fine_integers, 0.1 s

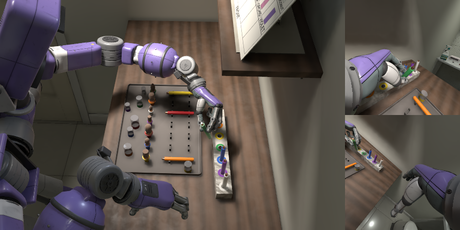R 430 -300 262, 0 0 -100, 100 -1 0, 96, tips 15 -12 123, 21 106 124, 4 106 125, -13 107 122. L 622 26 122, -25 -72 -64, -85 48 -21, 7, tips 14 -33 125, 24 -55 126, 7 -56 125, -10 -43 56. Base. Camera 422 -679 1055, 8 64 -77, 99 -14 -1
43001,-30041,26220,22270,22147,-76,9600,1496,-1204,12306,2111,10565,12424,396,10633,12532,-1254,10669,12163,62166,2600,12224,11057,-21237,7638,744,1433,-3340,12469,2413,-5526,12616,692,-5644,12511,-994,-4255,5568,0,0,0

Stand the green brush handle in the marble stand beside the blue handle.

43019,-30048,26202,22271,22152,-78,9600,1492,-1200,12307,2113,10562,12425,393,10631,12533,-1256,10666,12164,63722,1872,12059,11989,-19465,8060,0,1834,-5540,11669,2113,-4126,12016,606,-4663,12027,-994,-4355,5568,3,-2,0
